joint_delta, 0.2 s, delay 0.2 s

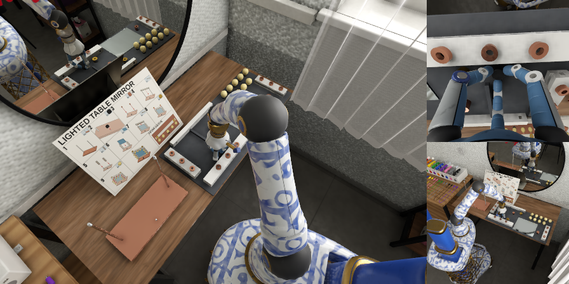R joints 46 36 1 109 0 35 -90, 369 -311 30, 0 2 -100, 71 70 1, 22, tips 0 -18 147, 17 10 147, -17 10 147. Torso joints 469. Base. Camera 198 124 905, 20 -47 -86, -92 -40 0

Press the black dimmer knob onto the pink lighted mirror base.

R500501500499500501500505t500534476i460477464m540477463
